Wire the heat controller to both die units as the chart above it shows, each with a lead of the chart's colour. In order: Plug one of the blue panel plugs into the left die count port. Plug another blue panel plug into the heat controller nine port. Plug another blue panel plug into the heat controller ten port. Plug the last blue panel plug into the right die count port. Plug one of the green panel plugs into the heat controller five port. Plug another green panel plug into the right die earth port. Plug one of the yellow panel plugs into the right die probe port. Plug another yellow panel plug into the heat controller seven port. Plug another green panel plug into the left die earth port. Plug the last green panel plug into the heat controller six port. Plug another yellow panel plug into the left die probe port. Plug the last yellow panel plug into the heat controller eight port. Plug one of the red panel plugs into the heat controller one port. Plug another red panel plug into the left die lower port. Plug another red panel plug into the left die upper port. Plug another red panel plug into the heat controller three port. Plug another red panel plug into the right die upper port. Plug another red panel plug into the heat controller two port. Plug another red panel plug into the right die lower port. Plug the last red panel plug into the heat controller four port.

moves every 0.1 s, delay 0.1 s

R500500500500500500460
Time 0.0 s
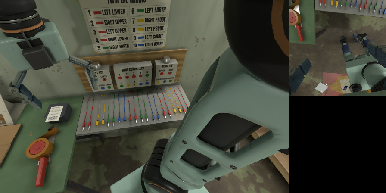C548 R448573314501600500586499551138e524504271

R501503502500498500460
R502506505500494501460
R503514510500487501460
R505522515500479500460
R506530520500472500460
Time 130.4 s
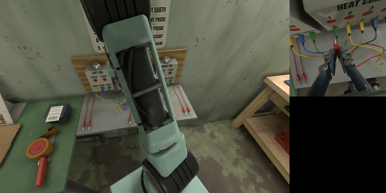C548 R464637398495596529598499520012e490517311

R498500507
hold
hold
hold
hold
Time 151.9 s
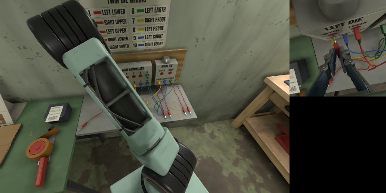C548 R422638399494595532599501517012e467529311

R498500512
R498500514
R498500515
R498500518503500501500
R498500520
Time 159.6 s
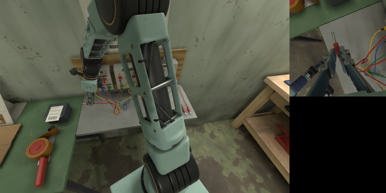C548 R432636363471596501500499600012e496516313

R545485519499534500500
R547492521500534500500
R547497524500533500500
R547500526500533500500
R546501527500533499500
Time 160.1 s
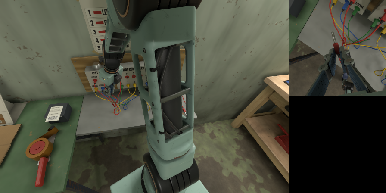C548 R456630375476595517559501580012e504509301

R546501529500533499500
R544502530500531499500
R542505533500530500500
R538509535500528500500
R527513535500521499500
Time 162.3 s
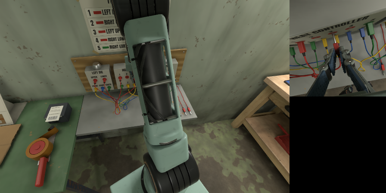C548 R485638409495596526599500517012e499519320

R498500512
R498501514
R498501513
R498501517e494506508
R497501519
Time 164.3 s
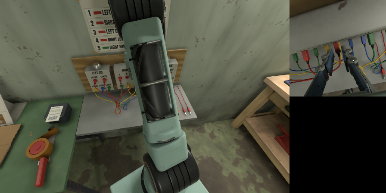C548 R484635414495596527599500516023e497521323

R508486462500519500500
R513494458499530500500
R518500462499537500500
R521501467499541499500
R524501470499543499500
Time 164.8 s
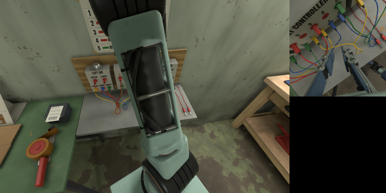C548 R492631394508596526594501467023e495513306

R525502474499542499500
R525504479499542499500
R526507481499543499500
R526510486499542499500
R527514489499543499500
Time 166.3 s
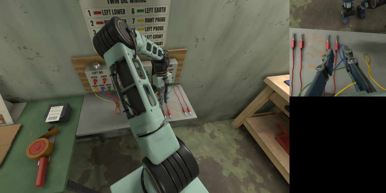C548 R532660383513595473409500459023e481544339

R506524501501519501500
R503518500501510500500
R501511500
R500504500501501500500
hold
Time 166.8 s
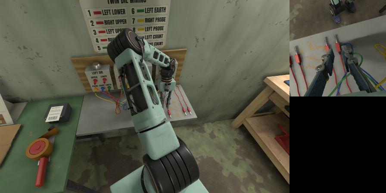C548 R535671383505595471401500483023e486554348

hold
R500500500
R500500498
R501500494
R502502490500499500500
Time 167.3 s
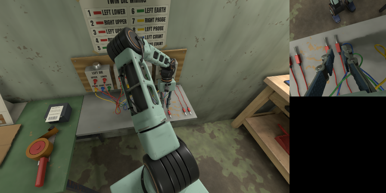C548 R535671382505596471401500483023e486554348

R503504487
R503508486499499500500
R502513488
R501516492
R501517495
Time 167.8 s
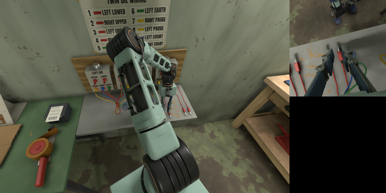C548 R537675376505595470402500482023e486553347

R501518498
R500519500
R499515504
R498508510
R497503514
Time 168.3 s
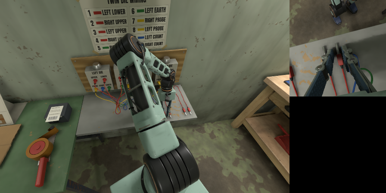C548 R537684376505595470402500482023e487559351

R497501514
R498500511
R499500508
R500500505501500500477
hold
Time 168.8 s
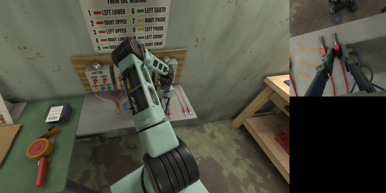C548 R536684382506595470402500482023e487562352

R500500500500500500500
hold
hold
hold
R500496500500499500500
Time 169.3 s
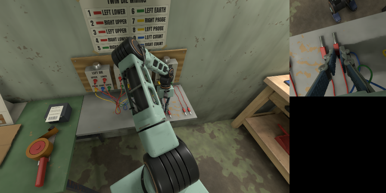C548 R536684383506595470402500482012e487562352

R499490500500497500500
R499481500500491500500
R499471502500483500500e489481486
R499464505500474500500
R497463510500468499500
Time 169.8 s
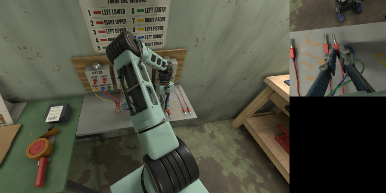C548 R535674383511596473407500463012e485556349

R496462515500464499500
R496464517500462499500
R497467517500462500500
R497469518500463500500
R497471518500462500500
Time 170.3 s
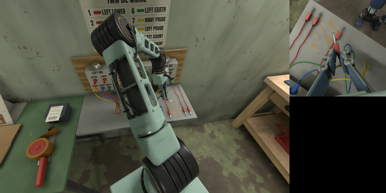C548 R533654392526595486453500412012e481541337

R498474517501462500500
R499475516501460500500
R500479513501460500500
R500483511500460500500
R501486509500461500500
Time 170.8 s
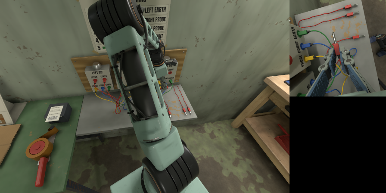C548 R532641400529595508526500404012e488527326

R502490506501460500500
R503494502501459500500
R504497501501459500500
R504498502501459500500
R503499505500460500500
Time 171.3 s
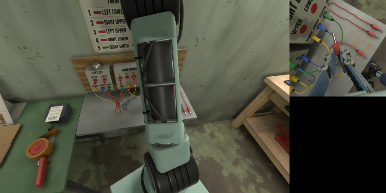C548 R534638402515595526586500449012e504517318

R502499510500461500500
R501499516501464500500
R500499518501470500500
R499500517500479500500
R498500514500489500500
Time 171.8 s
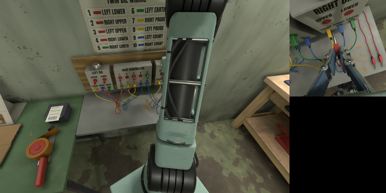C548 R534638409497595530599500511012e522517320

R499500509
R499500504501499500500
hold
hold
hold
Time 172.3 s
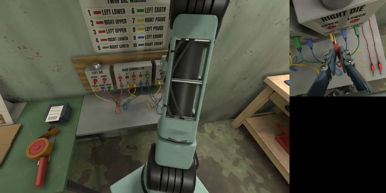C548 R533638412495595530598500517012e524519322

hold
R500500504499500500500
R499501507
R499501509
R499500509
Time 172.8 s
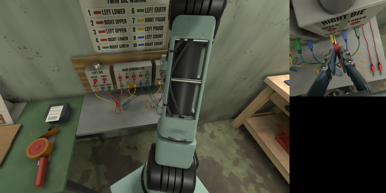C548 R533639414495596529598500517012e524520324

R498500509
R498501510
R498500511
R498500510
R498500513
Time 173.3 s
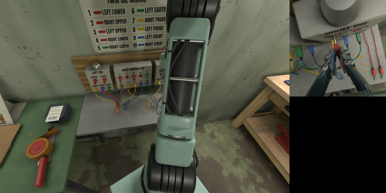C548 R532639419495596528598500517012e524522328

R498500514
R498500515
R497500517
R498500514
R499500507
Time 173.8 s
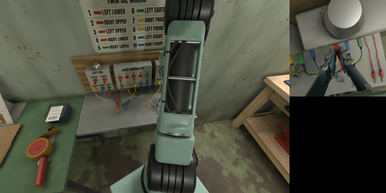C548 R532638424495596527598500518012e523525331

R499500503
R500500499
R500500498
R500500498
hold
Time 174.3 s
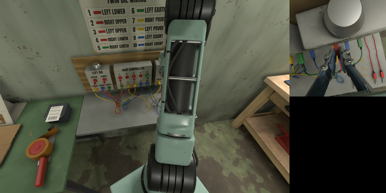C548 R532639423495596529598500517012e523524330

hold
R500500498500500500511
hold
hold
hold
R500496499
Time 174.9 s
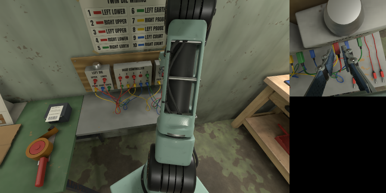C548 R532639423495596529598500517023e523524330

R501489497
R502484486500503500500
R504483471500508500500
R505486460499517500500
R507493454499529500500
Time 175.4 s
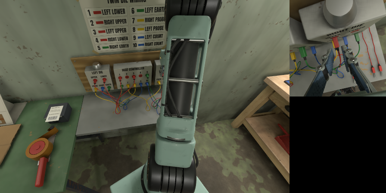C548 R533633416496595530599500512023e522519323

R507500456499536500500
R506502460499539500500
R507502463499542500500
R507501467499543500500
R507503472498543500500
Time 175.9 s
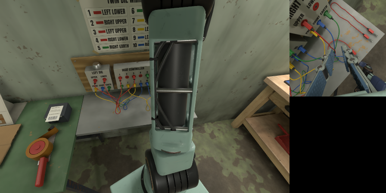C548 R536631394515595526586501448023e511511308

R506506475498543500500
R506510479499542500500
R506514482499544500500
R506517487499545500500
R505520493499543500500
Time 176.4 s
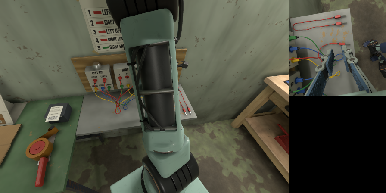C548 R540635380528596507521501402023e500513310

R505523497499542500500
R505526500499543500500
R505529502500543501500
R504531502500543501500
R505532502500542500500
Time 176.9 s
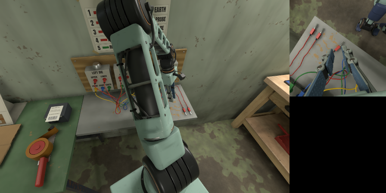C548 R543647379524596483443500418023e492528329

R505533502500539500500
R505533501500535500500
R503530501501529500500
R502525500501520500500
R501518500501511501500
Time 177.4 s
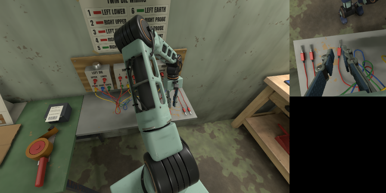C548 R545665380508595471403501474023e494546346

R500510500
R500504500500501500500
hold
R500500500
hold
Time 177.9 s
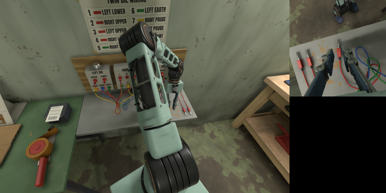C548 R545670380505596471401500484023e496549349

R500501501500502500500
R500503504500506500500
R501508507500510500500
R501515510500513500500
R501520508500511501500
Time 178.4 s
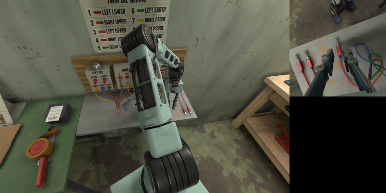C548 R545673382502596471400500495023e497552351

R501521505
R500519502500502500500
R499515500
R500511500
R500507500
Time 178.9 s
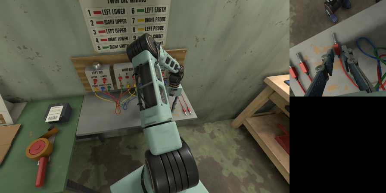C548 R546683384499595470400500503023e500560355

R500503500501500500477
R500501500
hold
hold
hold
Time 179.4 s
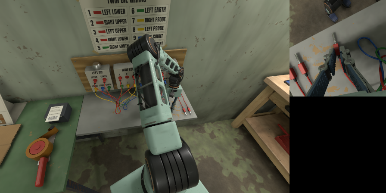C548 R546684384499596471400500503012e500561356

hold
R500496500500499500500
R500489500500498500500
R500478500500493500500
R499465500500485500500
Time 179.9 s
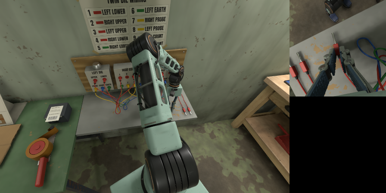C548 R546681384500596471400500501012e500559355

R495455499500476499500
R490451498500469499500
R485451497499464499500
R480455496499463500500
R477458496499461500500
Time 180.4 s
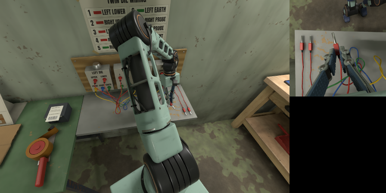C548 R540656383515596476414500449012e492541342

R474461496499460499500
R471465497500460499500
R470469499500460499500
R470474500499460500500
R468478501499460500500
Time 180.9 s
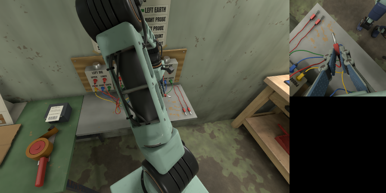C548 R525637381528596493472501404012e487522319

R466483503500459500500
R465489504501458500500
R467495505500459500500
R466497507500459500500
R465499509500459501500
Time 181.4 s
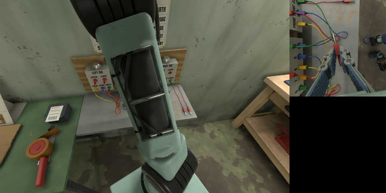C548 R507631383526595514549500413012e492513303

R465500510500459501500
R465500511500459500500
R465500513501460500500
R465501516501461501500
R466505518500462501500
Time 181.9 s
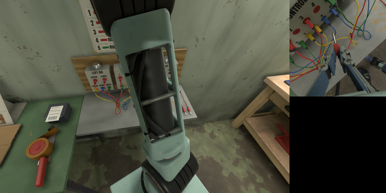C548 R488631389509595528596499473012e497511301

R470510522500468501500
R477514525500476501500
R486514523500487501500
R493510517501495501500
R498505510
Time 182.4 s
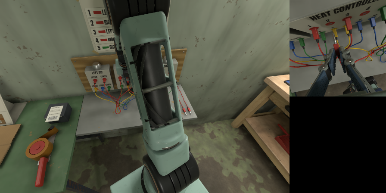C548 R475637401495596528599500517012e497516313

hold
R500501501500500500500
hold
hold
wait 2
R500501504
